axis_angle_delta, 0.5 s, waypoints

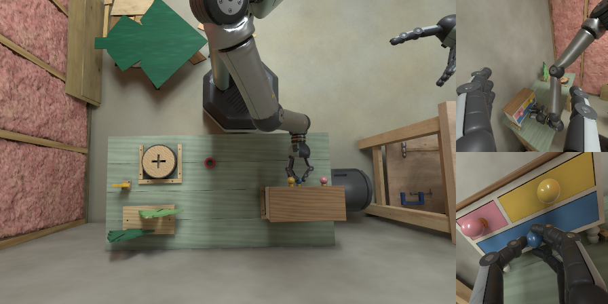R 581 -284 89, 72 -70 1, -65 -68 -34, 21, tips 0 -15 143, 23 7 143, 0 24 147, -23 5 143. L 497 55 558, -13 -99 -7, -94 14 -32, 126, tips 0 76 145, 23 -74 147, 0 -74 147, -23 -74 147. Base. Camera 376 -503 1190, -7 8 -99, 70 71 0

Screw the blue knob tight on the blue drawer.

right position: 0.0 -0.2 0.1; rotation: 0.72 -0.69 0.03 26.4; gripper: 0.7; thumb: 0.0 1.6 -0.8; index: 0.0 0.0 0.0; middle: 0.0 -2.2 -0.7; ring: 0.0 -0.1 0.0
left position: 0.0 0.0 0.0; rotation: 1.00 0.00 -0.07 0.1
base: 0.0 0.0 0.0
